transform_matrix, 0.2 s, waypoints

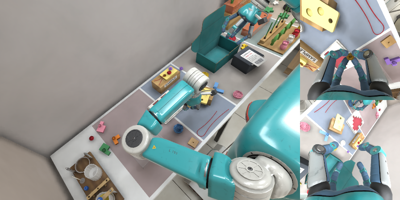R 397 -185 319, 26 54 -80, 96 -2 29, 66, tips 0 -44 123, 36 0 124, 0 36 124, -36 0 124. L 367 93 118, 12 -7 -99, -99 -9 -11, 14, tips 0 15 123, 14 0 123, 0 -13 123, -14 0 123. Base. Camera 110 453 822, 48 -30 -82, -67 -74 -12
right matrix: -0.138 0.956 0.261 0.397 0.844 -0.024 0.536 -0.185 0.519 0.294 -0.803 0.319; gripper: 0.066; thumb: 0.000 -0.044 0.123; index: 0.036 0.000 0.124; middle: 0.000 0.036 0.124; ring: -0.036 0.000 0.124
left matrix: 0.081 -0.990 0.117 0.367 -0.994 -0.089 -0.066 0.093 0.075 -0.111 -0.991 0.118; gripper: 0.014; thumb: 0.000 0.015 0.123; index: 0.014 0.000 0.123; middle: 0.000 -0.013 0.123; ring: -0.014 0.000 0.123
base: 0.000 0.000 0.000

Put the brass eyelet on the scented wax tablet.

right matrix: -0.175 0.943 0.283 0.434 0.954 0.091 0.284 -0.159 0.242 0.320 -0.916 0.329; gripper: 0.025; thumb: 0.000 -0.028 0.121; index: 0.020 0.000 0.118; middle: 0.000 0.020 0.118; ring: -0.020 0.000 0.118
left matrix: 0.299 -0.954 0.029 0.373 -0.954 -0.300 -0.021 0.018 0.029 -0.022 -0.999 0.104; gripper: 0.001; thumb: 0.000 0.010 0.121; index: 0.005 0.000 0.119; middle: 0.000 -0.005 0.119; ring: -0.006 0.000 0.119
